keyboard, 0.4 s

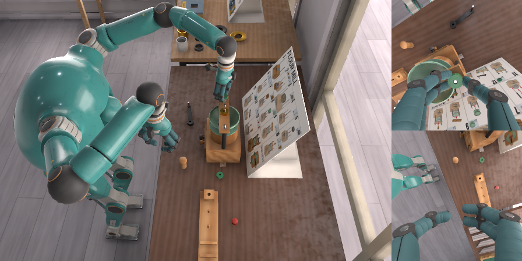R -142 875 627, 0 100 0, 95 0 -33, 19, tips 0 -19 129, 12 17 131, -12 17 130. L 78 978 945, -1 100 -1, 53 2 85, 18, tips 0 18 145, 12 -17 146, -12 -19 146. Base. Camera 1221, -3 79 62, 100 3 0

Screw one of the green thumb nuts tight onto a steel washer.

L> d1 r1 s1 e48 l1 x16 thumb 0 -4 -3 index 0 3 -2 middle 0 3 -2
